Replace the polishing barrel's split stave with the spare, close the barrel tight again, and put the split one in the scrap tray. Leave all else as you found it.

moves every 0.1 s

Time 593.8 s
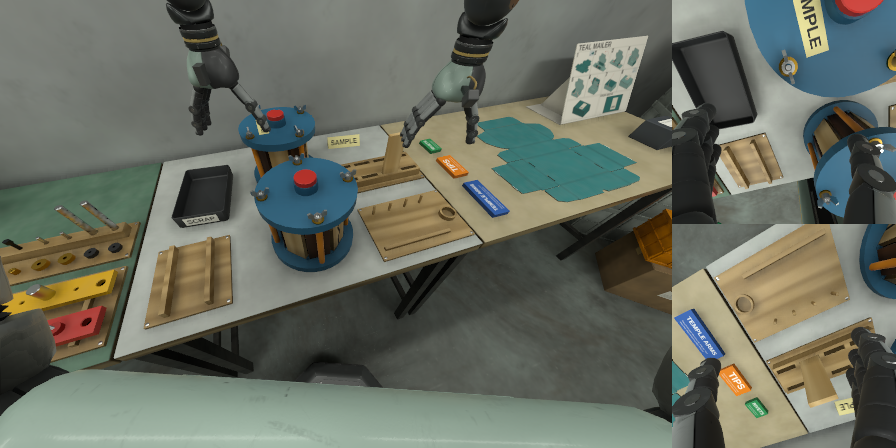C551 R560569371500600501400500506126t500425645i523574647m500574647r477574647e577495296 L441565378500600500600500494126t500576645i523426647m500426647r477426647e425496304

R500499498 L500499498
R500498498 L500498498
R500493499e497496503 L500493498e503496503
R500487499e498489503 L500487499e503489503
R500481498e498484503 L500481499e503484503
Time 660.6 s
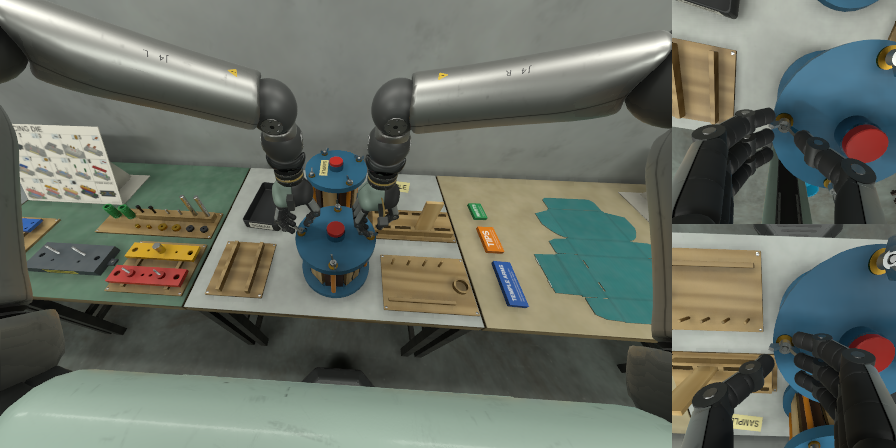C551 R524614342500600500400500507019t500481645i523517646m500518646r477517646e585517307 L476614345500600500600500493019t500519645i523482646m500482647r477483646e418508310

R500500499500559500500e498501501 L500501499501559500500
R501503499500559500500e498503501 L500503499500559500500e504500501
R501506500501559500500 L501506499500559500500
R500510499501551500500 L500510500500551500500
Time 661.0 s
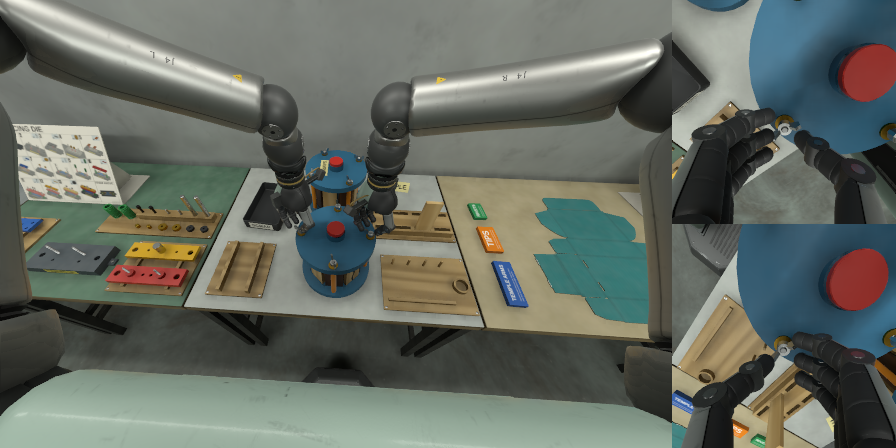C551 R525616342500600500441500581019t500481645i523517646m500518646r477517646e585519308 L477616345500600500559500419019t500519645i523482646m500482647r477483646e420506310

R500510499500510500500e498507504 L500510499500510500500
R500507499500466500500e494495500 L500507499500466500500e491521510
R499503498500444500500e493490498 L499503498500444500500e486526510
R500501498499440500500 L499501499500439500500t500499500
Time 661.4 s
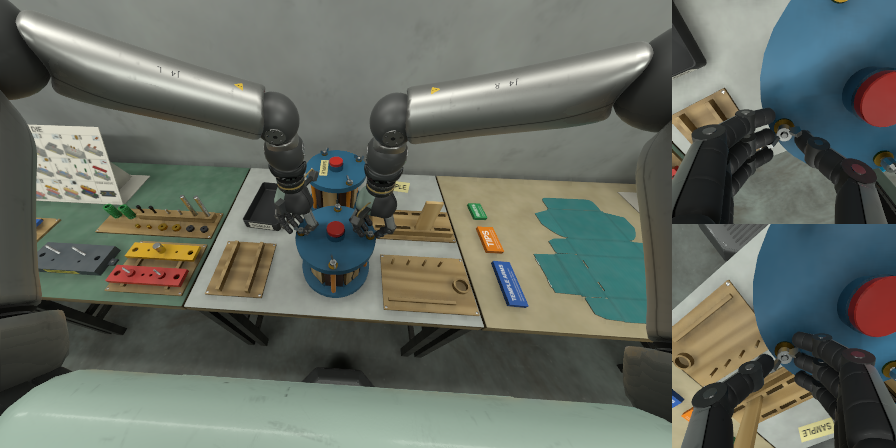C551 R524619342500600500411500546020t500481645i523517646m500518646r477517646e584518309 L476619345500600500589500454020t500520645i523482646m500482647r477483646e418512313

R500499500499439500500 L500500500500439500500
R500499500500440500500 L500500499500440500500
R500499499500440501500 L500499499500440501500e496511504
R500500498499440500500 L500499499500440501500e500507503
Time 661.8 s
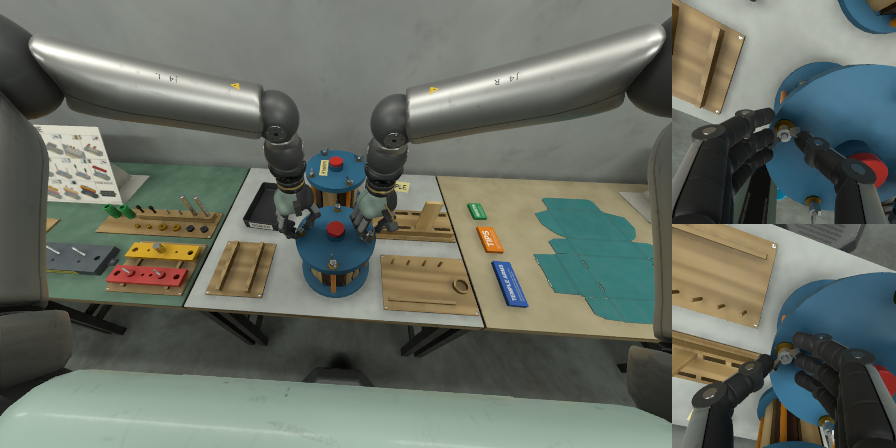C551 R524619342500600500405500470020t500481645i523517646m500518646r477517646e582514307 L476619345500600500595500530020t500520645i523482646m500482647r477483646e415518314

R501499499500441500500 L500499499500441500500e500505502
R501499498500439500500 L499499499500439500500t500498499
R501499498499441500500m500499500 L500499498500441501500
R501500498499441500500 L500500499500441501500e499510504
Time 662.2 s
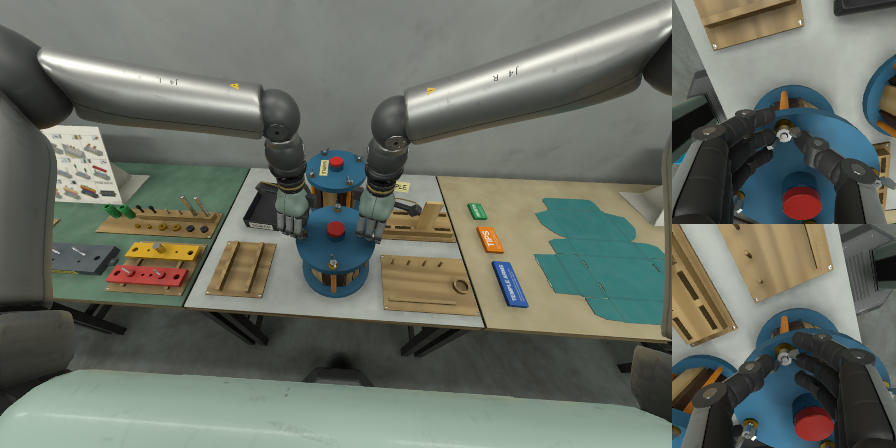C551 R525619342500600500472500404020t500481645i523517646m500519646r477517646e579509305 L477619344500600500528500596019t500519645i523482646m500482647r477483646e414521315

R501499499500441500500m500498500 L500499499500440500500e502501501
R502499499500439500500e488486494 L500499498500439500500e502499500
R502499499499440500500 L501499498500441500500
R501499499499448500500e494495498 L501499499500448500500t500499500
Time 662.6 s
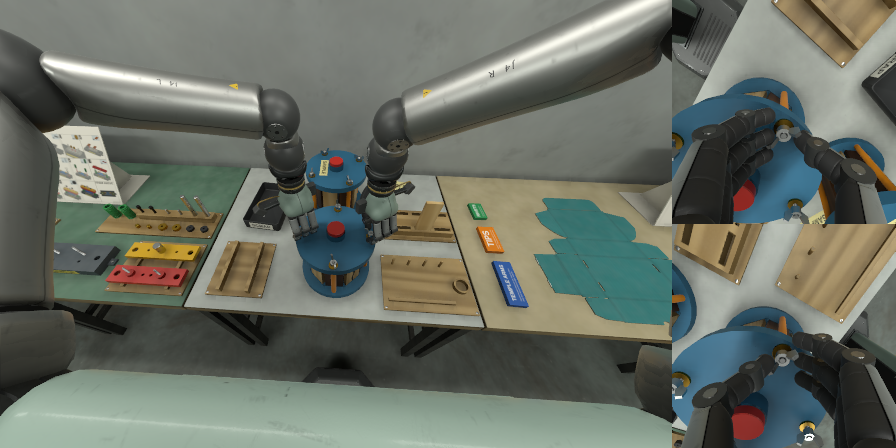C551 R525619341500600500557499418019t500481645i523517646m500518647r477517646e575503303 L477619344500600500443500582019t500519645i523482646m500482647r477483646e413522316

R500497500500490500500e509511505 L500497499500490500500
R500495499501534500500m500498500 L501495499500533500500
R501493499501555500500m500499500 L501493498500555500500
R500492498501559500500 L501492498500560500500t500501500
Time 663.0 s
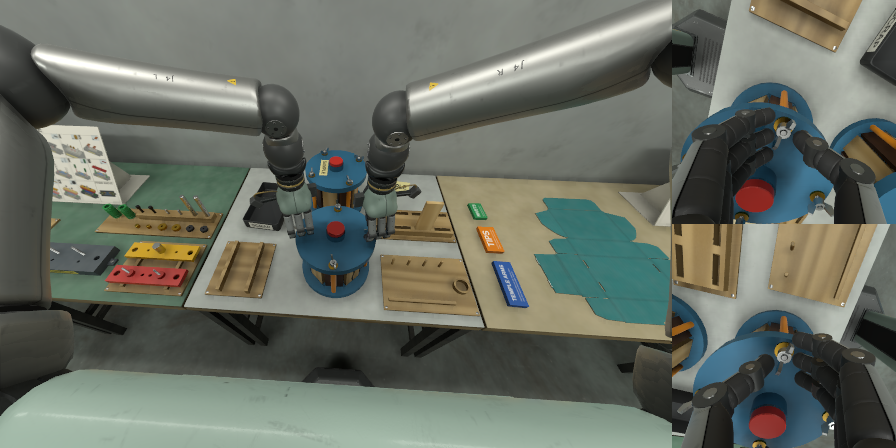C551 R525617342500600500513500401018t500481645i523517646m500516647r477517646e579508304 L476617344500600500487500599018t500518645i523482646m500482647r477483646e413521315

R499492498501559500500m500501500e507509504 L500491499501559500500
R500493499500559500500e505508503 L499492499501559500500
R500494499500560500500 L499494499500560500500
R499495499501560500500 L500496499500560500500
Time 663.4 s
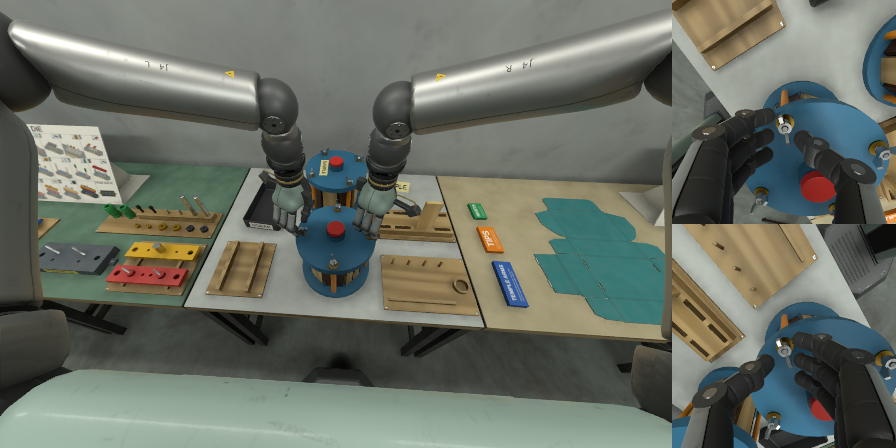C551 R525614341500600500431500427019t500481645i523517646m500517647r477517646e583512306 L476614345500600500568500573019t500519645i523482646m500482647r477483646e414515313

R500497500501559500500 L501496500500559500500
R500499500500559500500e502511505 L500499499500559500500e507488497
R500499499500560500500 L501499499500560500500
R500499498500560500500e499503502 L500499499500560500500
